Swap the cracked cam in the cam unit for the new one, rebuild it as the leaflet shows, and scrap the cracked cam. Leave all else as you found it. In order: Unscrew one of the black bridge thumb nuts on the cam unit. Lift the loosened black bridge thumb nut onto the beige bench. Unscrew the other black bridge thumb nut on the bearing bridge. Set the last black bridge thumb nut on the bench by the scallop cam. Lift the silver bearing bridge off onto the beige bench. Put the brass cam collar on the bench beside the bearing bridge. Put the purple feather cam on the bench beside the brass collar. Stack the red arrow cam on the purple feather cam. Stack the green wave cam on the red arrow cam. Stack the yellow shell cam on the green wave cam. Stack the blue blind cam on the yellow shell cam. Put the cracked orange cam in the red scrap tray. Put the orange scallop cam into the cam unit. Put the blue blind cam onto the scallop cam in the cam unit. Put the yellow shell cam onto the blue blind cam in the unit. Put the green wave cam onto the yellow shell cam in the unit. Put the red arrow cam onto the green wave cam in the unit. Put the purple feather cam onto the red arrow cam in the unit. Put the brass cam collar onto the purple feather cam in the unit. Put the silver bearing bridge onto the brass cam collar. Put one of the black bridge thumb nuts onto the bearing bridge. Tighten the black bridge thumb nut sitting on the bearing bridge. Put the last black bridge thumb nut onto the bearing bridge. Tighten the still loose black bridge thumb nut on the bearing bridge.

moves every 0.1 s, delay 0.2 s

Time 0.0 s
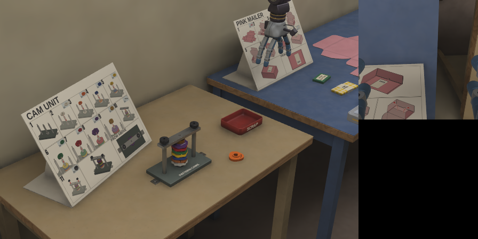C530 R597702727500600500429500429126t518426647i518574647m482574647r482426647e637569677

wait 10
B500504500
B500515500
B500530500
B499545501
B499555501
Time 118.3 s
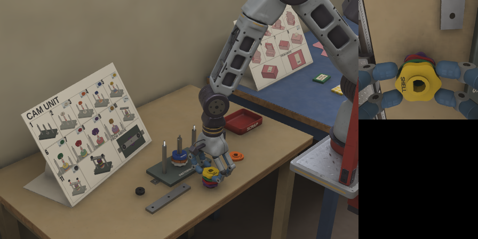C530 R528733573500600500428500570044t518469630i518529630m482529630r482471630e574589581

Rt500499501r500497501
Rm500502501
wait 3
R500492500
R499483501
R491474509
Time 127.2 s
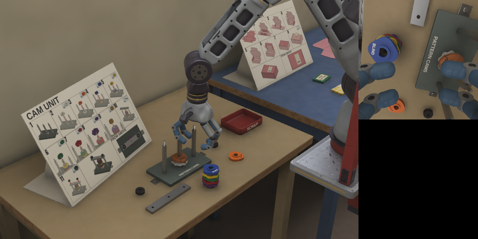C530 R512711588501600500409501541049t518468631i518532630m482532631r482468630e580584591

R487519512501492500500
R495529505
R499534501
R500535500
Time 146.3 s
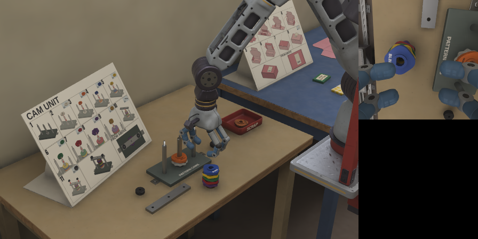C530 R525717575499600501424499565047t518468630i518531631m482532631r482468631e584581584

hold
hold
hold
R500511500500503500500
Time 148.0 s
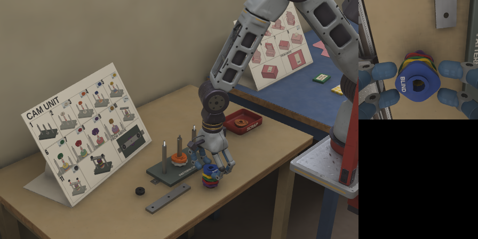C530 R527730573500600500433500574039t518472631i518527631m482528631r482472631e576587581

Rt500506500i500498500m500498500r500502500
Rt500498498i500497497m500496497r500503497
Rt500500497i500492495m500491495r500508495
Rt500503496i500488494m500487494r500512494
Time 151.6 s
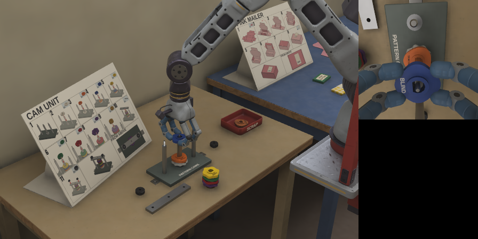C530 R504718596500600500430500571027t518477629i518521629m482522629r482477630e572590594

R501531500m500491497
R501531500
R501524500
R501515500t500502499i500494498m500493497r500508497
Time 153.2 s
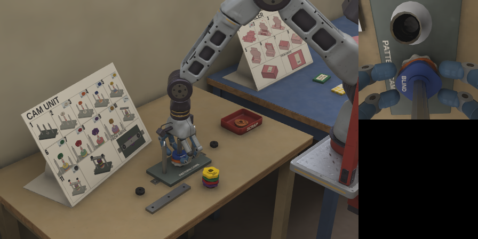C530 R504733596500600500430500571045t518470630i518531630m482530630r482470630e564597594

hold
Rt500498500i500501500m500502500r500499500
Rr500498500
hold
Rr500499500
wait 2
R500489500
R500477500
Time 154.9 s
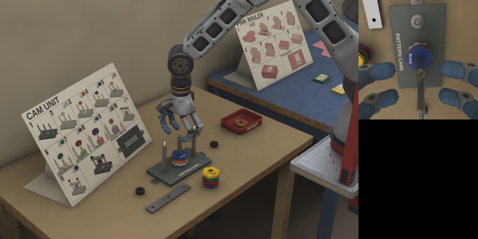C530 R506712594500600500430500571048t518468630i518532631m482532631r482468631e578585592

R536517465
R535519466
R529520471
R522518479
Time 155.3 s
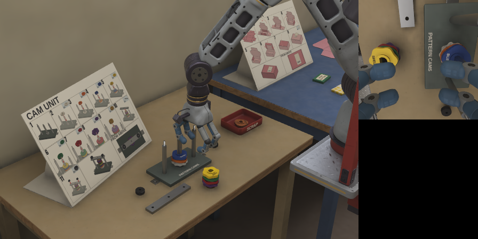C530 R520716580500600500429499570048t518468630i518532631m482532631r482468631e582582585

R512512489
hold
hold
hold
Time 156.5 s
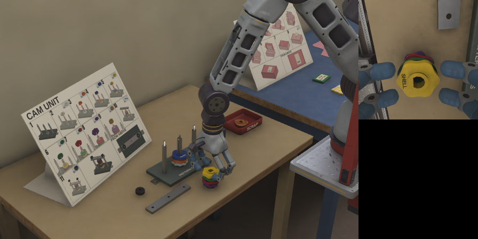C530 R527732573500600500430500571048t518468630i518532631m482532631r482468631e574588581

hold
Rt500501500i500498500m500498500r500502500
Rt500505500i500495500m500495500r500505500
Rt500508500i500491500m500491500r500508500
Rt500510500i500489500m500489500r500510500
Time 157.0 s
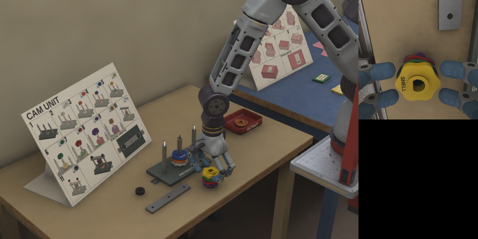C530 R527733573500600500430500571045t518469630i518530631m482530631r482470631e574588581

Rt500511500i500488500m500488500r500512500
Rt500501501i500499500m500499500r500501500
Rt500500498i500496497m500495497r500504497
Rt500502496i500491494m500491494r500508494
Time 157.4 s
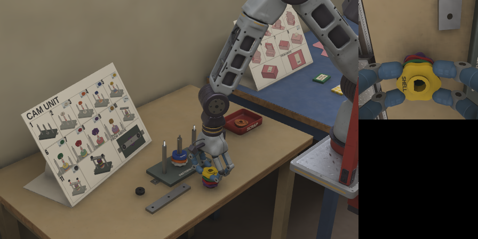C530 R527733573500600500430500571032t518476632i518524632m482524632r482476632e574588581

Rt500505496i500488494m500488494r500512494
Rt500503498i500493497m500493497r500508497
Ri500494498m500494498
hold
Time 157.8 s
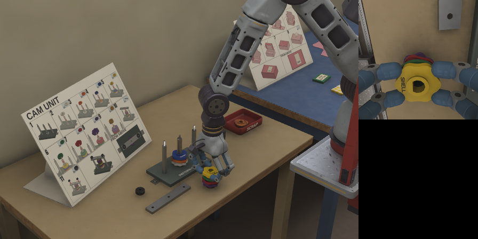C530 R527733573500600500430500571031t518475630i518522629m482522629r482476630e574588581

hold
R500492500
R499484501
R494477506
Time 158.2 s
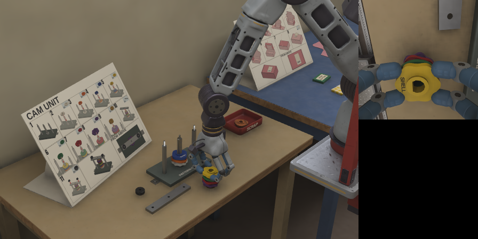C530 R527732573500600500430500571031t518475630i518522629m482523630r482476630e575588581

R487476513
R480474520
R475474524500499499500
R473475528
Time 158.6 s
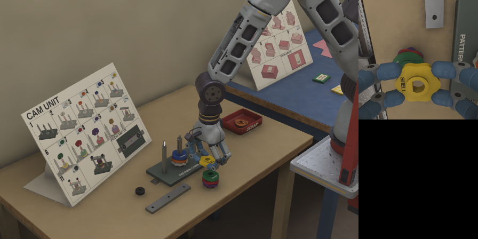C530 R521721579500600500430500571031t518475630i518522629m482523630r482476630e579584585

R472478529500499500500
R471481529
R472485527
R478493522
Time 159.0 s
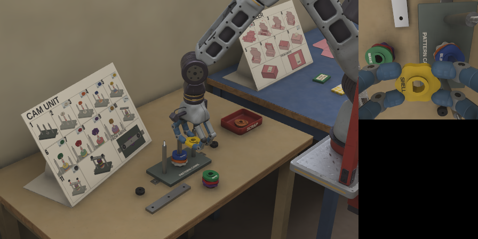C530 R510712591500600500429501570031t518475630i518522629m482523630r482476630e579584591

R485501515
R492503508
hold
hold
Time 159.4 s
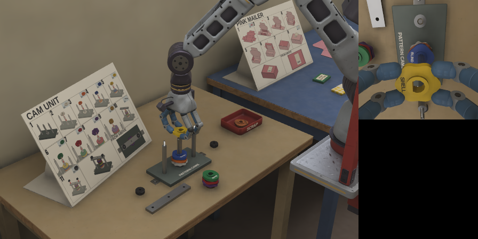C530 R504711596500600500429501570031t518475630i518522629m482523630r482476630e575587594

hold
R500505499500499500500t500504498i500495499m500494499r500508496
R500510499
R500513499
R500511500
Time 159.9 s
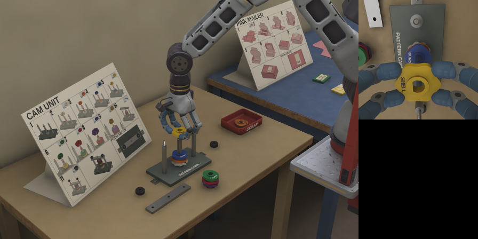C530 R504714596501600500428500570032t518475630i518523630m482523630r482476630e574587594

R500509500
R500507500
R500504500
hold
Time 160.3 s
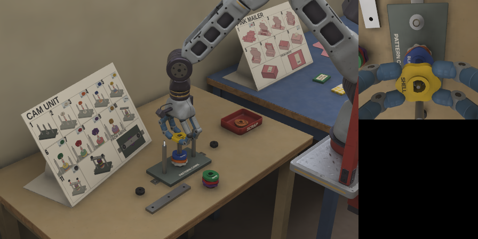C530 R504717596500600500428500570032t518475629i518523630m482523630r482476630e572589594

hold
R500511500
R501522500
R501527500
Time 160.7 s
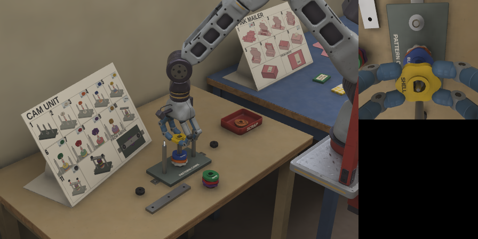C530 R504720596500600500428500570032t518475629i518523630m482523631r482476630e571590594

R501523500i500493497m500492497r500508498
R500518500t500504498i500491496m500491496r500509497
R500512500t500504499i500493497m500493497r500507498
Rt500501499i500498499m500498499r500503499
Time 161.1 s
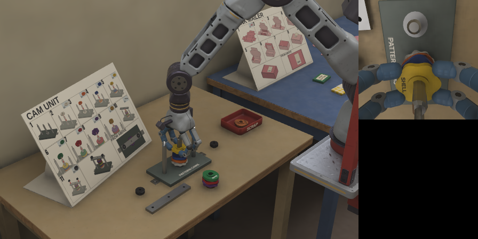C530 R504728596501600500428500570031t518475629i518522630m482523630r482476630e566595594

R501502500t500499500i500501501m500501501r500500499
hold
Rt500499500i500501500m500501500r500499499
R500500500t500498500i500501500m500501500r500499500
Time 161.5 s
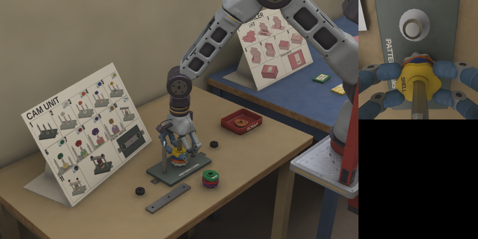C530 R504730596500600500428500570034t518474629i518524631m482525631r482475630e566595594

Rt500496500i500503500m500503500r500497500
Ri500506500m500506500r500495501
Rt500497501i500506500m500505500
Ri500503500m500503500
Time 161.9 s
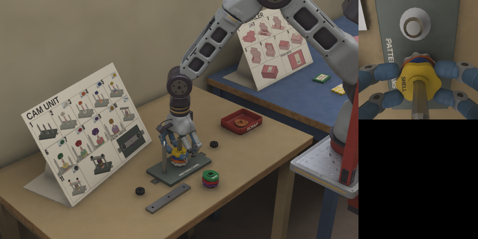C530 R504730596500600500428500570040t518471629i518527631m482527631r482473630e566596594

hold
hold
Rr500499500
Rt500498500i500502500m500502500r500498500
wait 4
R500491500
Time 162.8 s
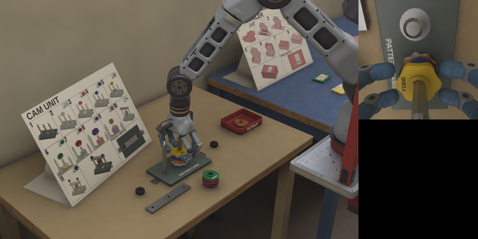C530 R504730596500600500428500570048t518468630i518532631m482532631r482468630e566595594

R500481500
R500472500
R500470500
R500469500
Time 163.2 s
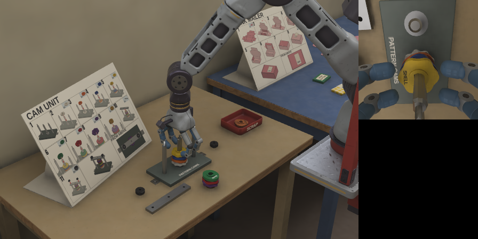C530 R504722596500600500428500570049t518468630i518532631m482532631r482468630e569592594

R501472498
R509481491
R519492481500500500500
R529505472
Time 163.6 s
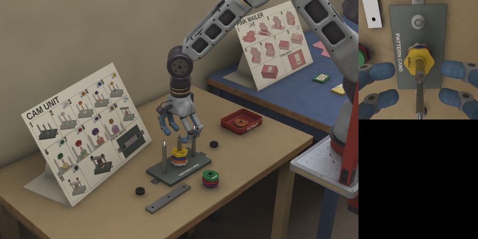C530 R505712595500600500428500570049t518468630i518532631m482532631r482468630e576586593

R534514466
R536521465
R535523466
R529523472
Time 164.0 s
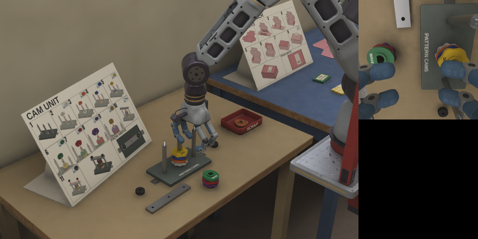C530 R518717582500600500428500570049t518468630i518532631m482532631r482468630e581583587

R521521479
R511514489
R504505496
hold
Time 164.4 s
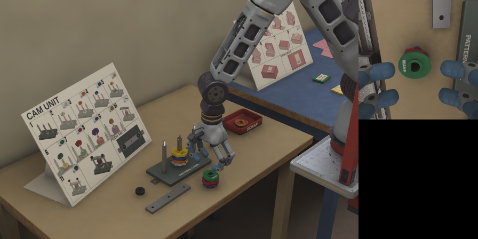C530 R528725572500600500428500570049t518468630i518532631m482532631r482468630e580584582

hold
R499511501500504500500
R499521501500506500500
R500524500
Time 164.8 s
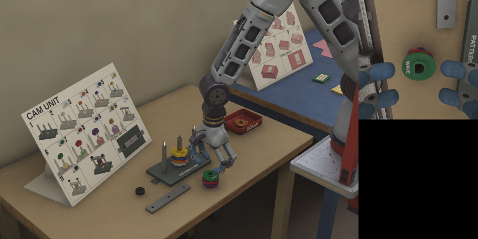C530 R527726573500600500430500571049t518468630i518532631m482532631r482468630e579585582

R500518500
R500513500500501500500
R500508500
R500504500
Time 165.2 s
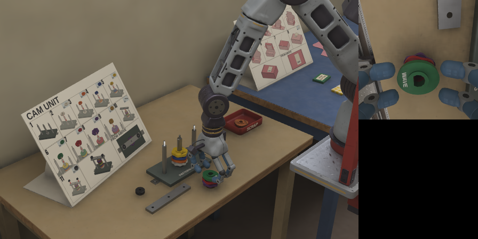C530 R527735573500600500433500574049t518468630i518532631m482532631r482468630e573589581

hold
hold
Rt500502500i500498500m500498500r500502500
Rt500505500i500495500m500495500r500505500
Rt500508500i500491500m500492500r500508500
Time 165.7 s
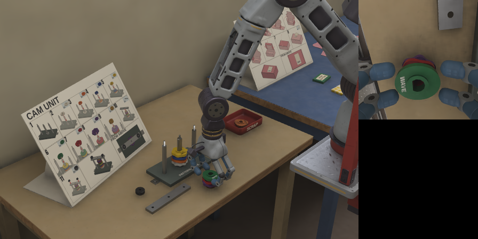C530 R527736573500600500433500574048t518468630i518532631m482532631r482468630e572590581

Rt500510500i500489500m500490500r500510500
Rt500511500i500488500m500489500r500511500
Rt500499499i500498498m500497498r500501499
Rt500502497i500494496m500493496r500505497
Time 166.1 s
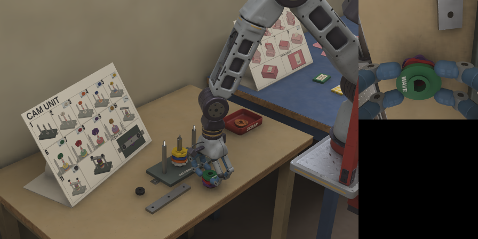C530 R527735573500600500433500574034t518475632i518525632m482526632r482475631e572590581

Rt500505495i500489493m500488493r500510494
Rt500507496r500512494
Ri500491497m500490496
hold
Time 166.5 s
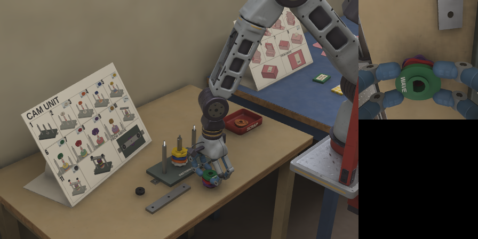C530 R527736573500600500433500574033t518474630i518523629m482524629r482475631e572590581

hold
R500492500
R499483501
R495474505500499500500
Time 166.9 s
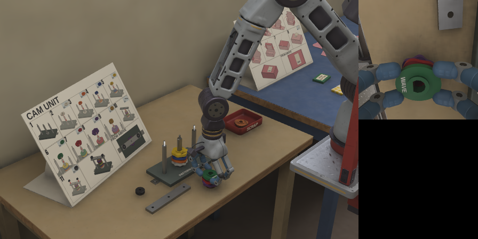C530 R527734573500600500433500574033t518474630i518523629m482524629r482475630e573590581

R488471511
R481469519500498500500
R476470524
R473473528500498500500
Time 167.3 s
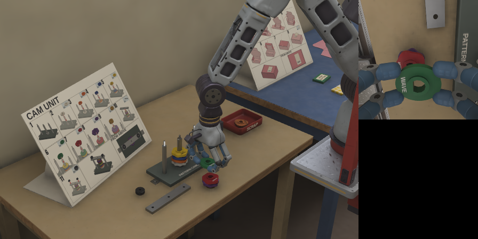C530 R522722578500600500431500573033t518474630i518523629m482524629r482475630e579584584

R471475529
R470479529500498500500
R471484528
R477493523
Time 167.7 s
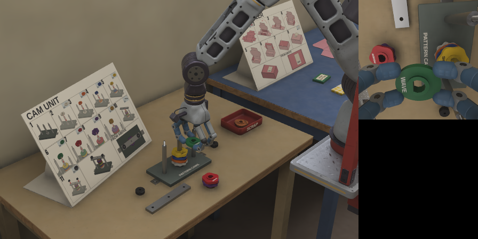C530 R510712590500600499430501571033t518474630i518523629m482524629r482475630e579584591

R484501516501499500500
R492503508
hold
hold
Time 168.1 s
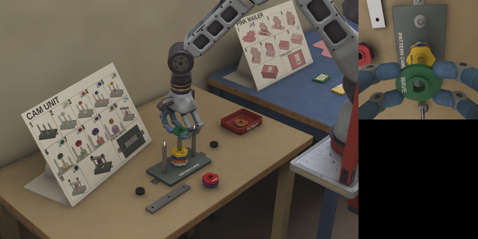C530 R504711596500600500429500570033t518474630i518523629m482524629r482475630e576587594

Ri500492498m500491498r500512494
R500501500
R500505500
R500510499500501500500
R500512499
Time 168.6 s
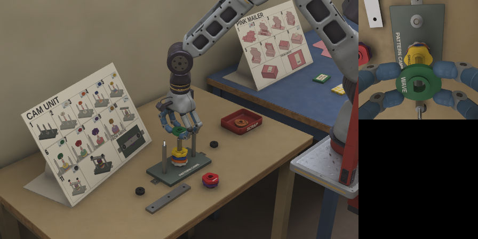C530 R504712596500600500429500570034t518474630i518524630m482525630r482475630e575587594

R500511500
R500509500
R501507500
R500504500
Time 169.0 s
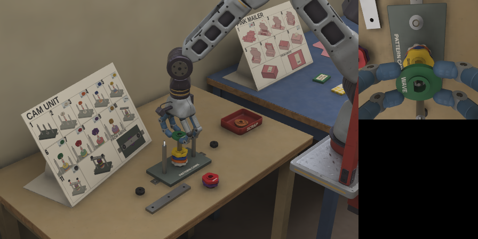C530 R504716596500600500430500571034t518474630i518524630m482525630r482475630e573589594

R500502500
hold
hold
R500509500
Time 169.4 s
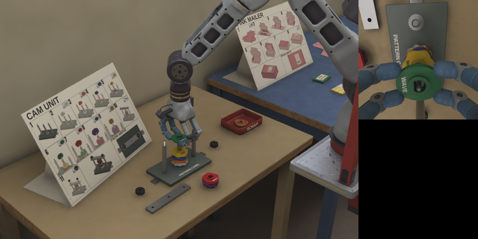C530 R504718596500600500430500571034t518474630i518524630m482525630r482475630e572589594

R500517500
R500521500
R500517500
R501513500
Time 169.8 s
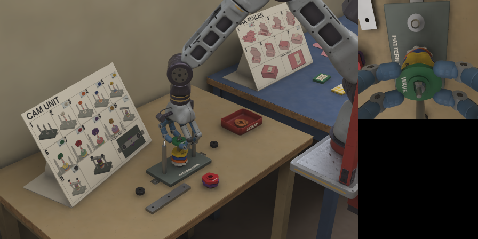C530 R504722596500600500430500571034t518474630i518524630m482525630r482475630e569592594

R500508500t500505498i500493498m500492498r500509496
Rt500502499i500497499m500497499r500503499
R500502500t500499500i500499500m500500501r500499500
Ri500501500m500501500
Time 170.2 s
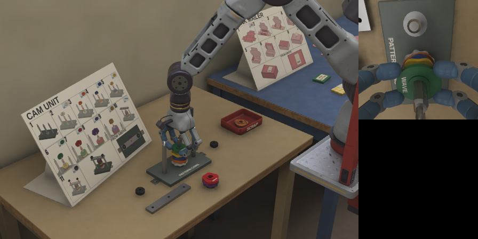C530 R504727596500600500430500571034t518474630i518524630m482525631r482475630e567594594

Rt500499500r500499500
Rt500498500i500501500m500501500r500499500
Rt500496500i500503500m500503500r500497500
Ri500504500m500504500r500496500
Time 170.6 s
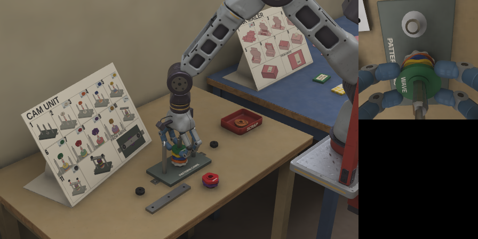C530 R504727596500600500430500571037t518473630i518526631m482527631r482473630e567594594

Rr500498500
hold
hold
Rt500498501i500502500m500502500r500498501
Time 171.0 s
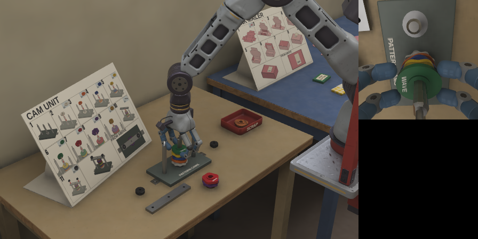C530 R504727596500600500430500571045t518469630i518530631m482531631r482470630e567594594

Ri500502500
Ri500502500
Rr500499500
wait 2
R500487500
R500473500
R500464500
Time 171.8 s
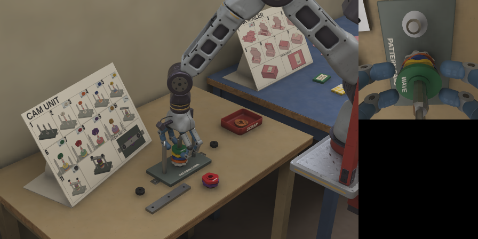C530 R504724596500600500430500571048t518468631i518532631m482532631r482468631e568593594

R502465499
R510476490
R520492480
R529508471
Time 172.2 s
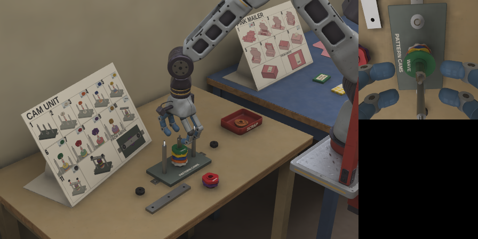C530 R506712594500600500430500571048t518468631i518532631m482532631r482468631e576586593

R534517466
R536525465
R534527467499499500500
R528527473
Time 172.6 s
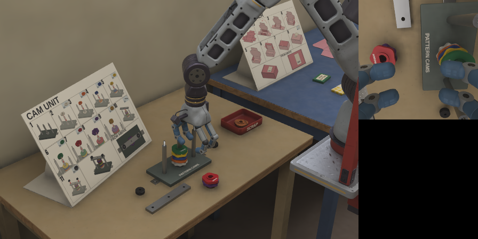C530 R521720580500600500429500571048t518468631i518532631m482532631r482468631e580584587

R520524480
R511515490
R504506496
hold
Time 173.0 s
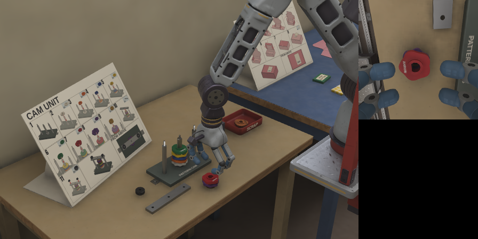C530 R528728573500600500429500570048t518468631i518532631m482532631r482468631e578585581

hold
R499510501500498499500
R499521501501497499500
R499524501
R500518500
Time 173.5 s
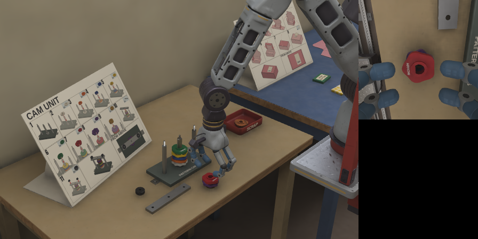C530 R527731573501600500428501569048t518468631i518532631m482532631r482468631e575588581

R500513501
R500508500
R501504500
hold
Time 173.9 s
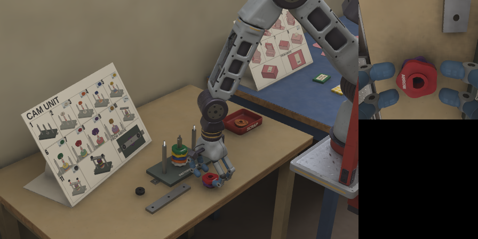C530 R527738573501600500427500568048t518468631i518532631m482532631r482468631e571592580

hold
Rt501502500i500498500m500498500r500501500
Rt501505500i500495500m500495500r500505500
Rt500508500i500491500m500492500r500508500
Rt500510500i500489500m500489500r500510500
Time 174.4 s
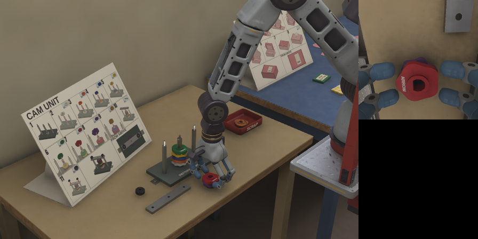C530 R527738573501600500427500568047t518469631i518531631m482531631r482469631e570592580

Rt500511500i500488500m500488500r500511500
Rt500499499i500498499m500498499r500502499
R500501500t500501497i500494496m500494496r500506496
Rt500504496i500490494m500490494r500511494
